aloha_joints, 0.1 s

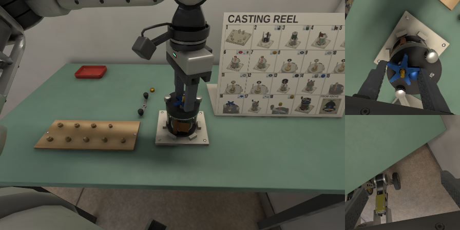R joints 130 64 -103 95 -71 112 -148, 400 -357 1075, 0 0 -100, 0 -100 0, 110. L joints 112 36 -94 111 111 -92 27, 376 105 986, -1 0 -100, 75 66 -1, 47. Torso joints 328. Base. Head 22 45. Camera 115 30 1203, 65 26 -71, 37 -93 0
[1.960, 0.621, -1.637, 1.935, 1.930, -1.606, 0.465, 0.43, 2.262, 1.125, -1.793, 1.655, -1.234, 1.946, -2.580, 1.00, 0.328, 0.000, 0.000, 0.000, 0.379, 0.790]

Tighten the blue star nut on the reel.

[1.916, 0.621, -1.586, 1.937, 1.899, -1.641, -0.005, 0.34, 2.262, 1.124, -1.793, 1.655, -1.234, 1.946, -2.580, 1.00, 0.329, 0.000, 0.000, 0.000, 0.379, 0.790]
